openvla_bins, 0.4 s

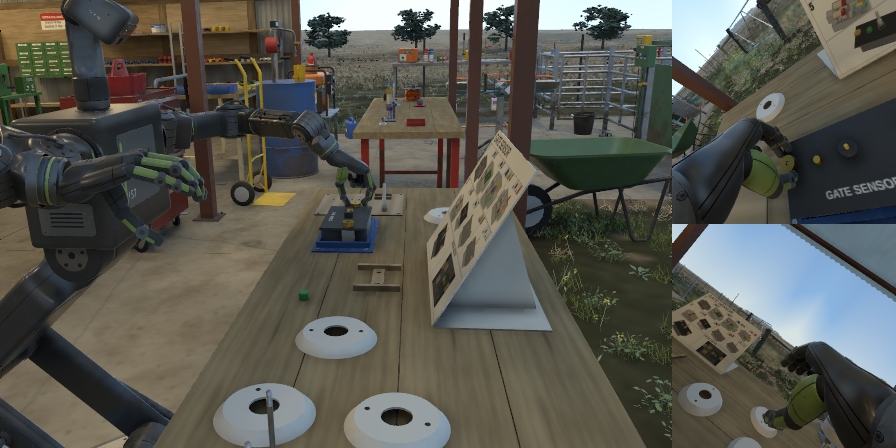R -210 -13 805, 71 64 30, 69 -72 -12, 70, tips 15 5 125, 21 89 126, 4 89 125, -12 90 122, -27 91 108. L 51 -58 1563, 8 96 28, -99 9 -6, 27, tips 15 -26 124, 24 -68 125, 6 -68 125, -10 -40 66, -22 -39 60. Base. Camera 460, -3 -96 -29

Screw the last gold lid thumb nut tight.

128 128 128 128 128 128 184 128 128 128 128 128 128 128 128 128 128 128 128 128 128 128 127 128 128 128 127 130 50 128 125 128 128 132 128 128 131 128 128 128 128 128 128 128 128 128 128
